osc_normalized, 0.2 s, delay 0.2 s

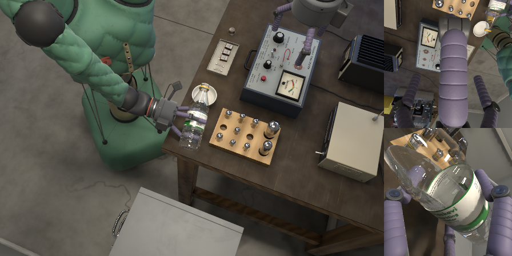R 536 171 887, 62 76 -18, 26 2 96, 81. L 584 360 1245, 0 0 -100, 0 -100 0, 102. Camera 924 -60 1817, -38 19 -90, 40 92 3

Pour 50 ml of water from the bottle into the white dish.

[0.003, -0.005, -0.027, -0.010, -0.021, 0.000, -0.40, 0.000, 0.000, 0.000, 0.000, 0.000, 0.000, -1.00]
